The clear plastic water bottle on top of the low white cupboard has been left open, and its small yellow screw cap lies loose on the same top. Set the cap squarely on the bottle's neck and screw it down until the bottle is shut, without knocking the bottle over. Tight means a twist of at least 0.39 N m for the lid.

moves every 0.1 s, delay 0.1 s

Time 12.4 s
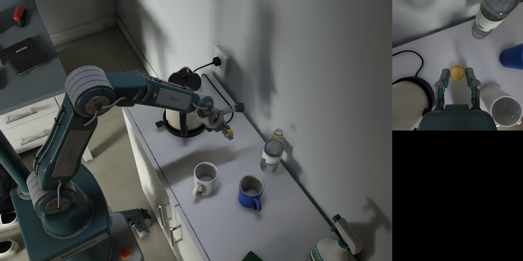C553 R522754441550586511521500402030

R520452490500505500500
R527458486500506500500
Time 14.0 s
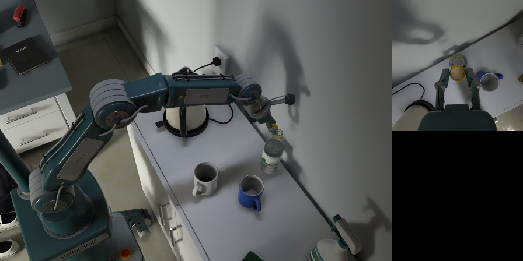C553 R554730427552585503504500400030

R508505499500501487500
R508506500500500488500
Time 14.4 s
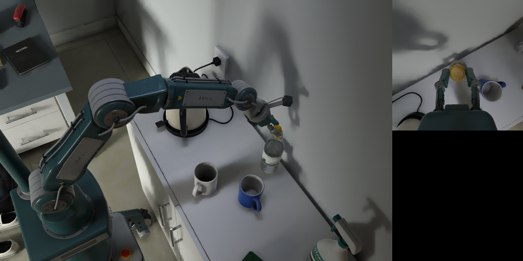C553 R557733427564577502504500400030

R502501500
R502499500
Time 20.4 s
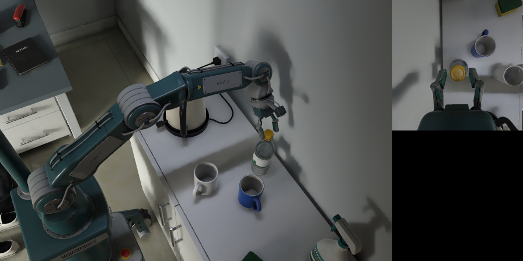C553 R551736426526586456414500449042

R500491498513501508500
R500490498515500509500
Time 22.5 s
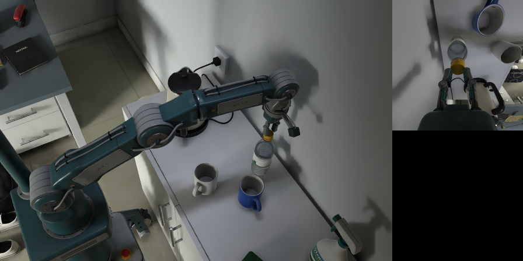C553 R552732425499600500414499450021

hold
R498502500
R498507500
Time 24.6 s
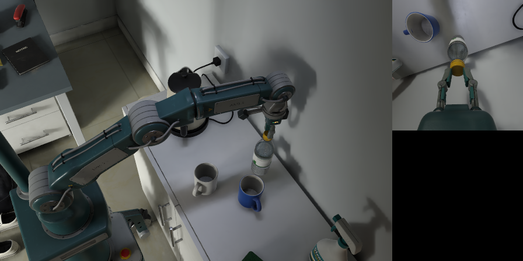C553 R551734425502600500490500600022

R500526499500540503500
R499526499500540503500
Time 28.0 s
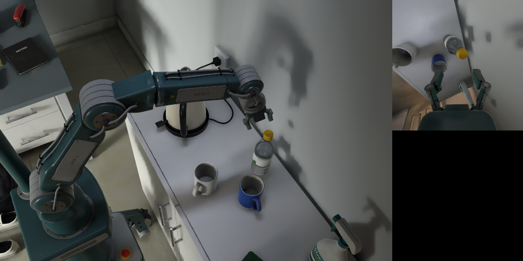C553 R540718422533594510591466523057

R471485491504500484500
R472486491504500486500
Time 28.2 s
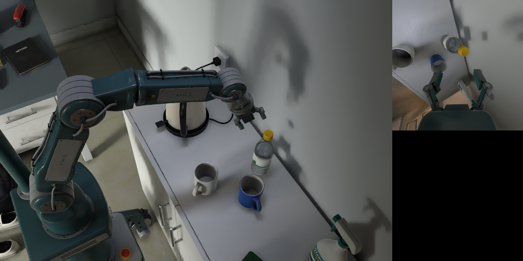C553 R534715420543589514586455522058

R476489493503500489500
R486493496502500493500
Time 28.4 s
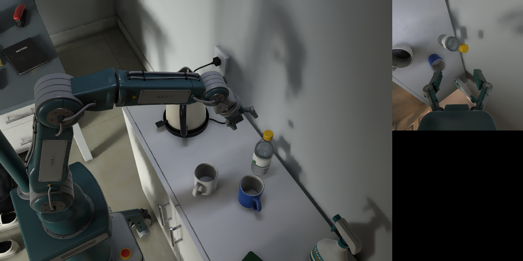C553 R529713418552584516581446520058

hold
R500499499
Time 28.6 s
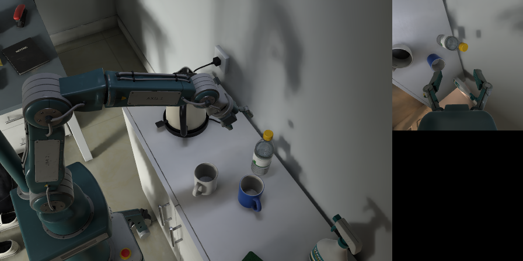C553 R526712418556581517579442520058

hold
hold
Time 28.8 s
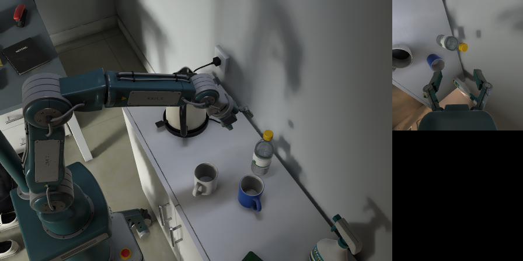C553 R527712418555581517579442520058

hold
R500498499
hold
R500498499
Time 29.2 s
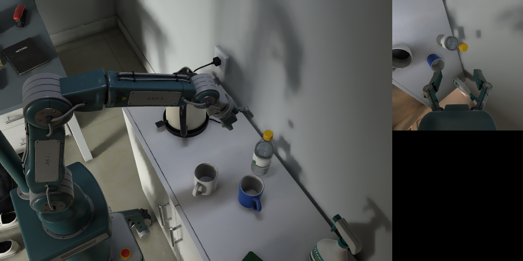C553 R527712418555582517579442520058

hold
hold
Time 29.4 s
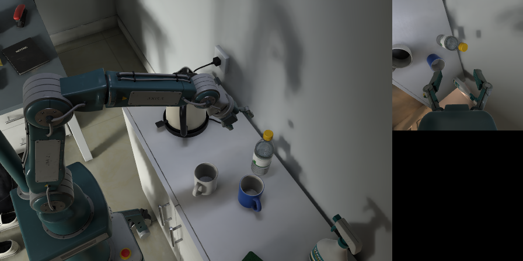C553 R527712418555582517579442520058

hold
hold
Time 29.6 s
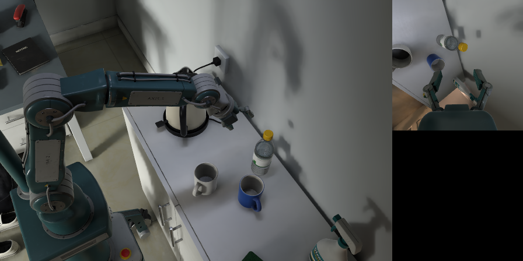C553 R527712418555582517579442520058

hold
hold
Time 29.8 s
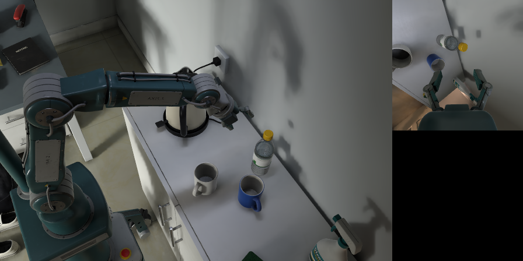C553 R527712418555582517579442520058

hold
hold
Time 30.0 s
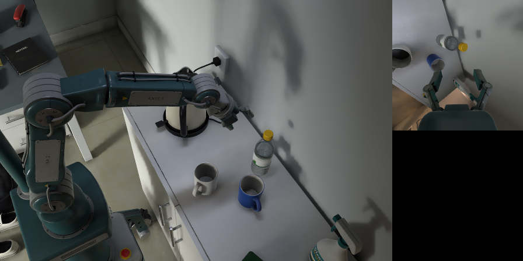C553 R527712418555582517579442520058

done
